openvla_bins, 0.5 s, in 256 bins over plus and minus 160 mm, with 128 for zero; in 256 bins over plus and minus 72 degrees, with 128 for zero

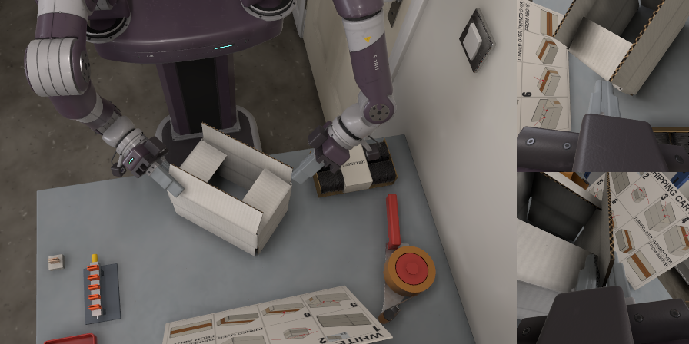R -172 34 1112, 73 68 2, -28 33 -90, 15. L 88 8 1081, -61 62 50, 4 -61 79, 0. Base. Camera 1205, 1 -42 -91

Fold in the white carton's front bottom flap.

128 128 128 128 128 128 20 138 119 130 159 96 89 0 128 128 128
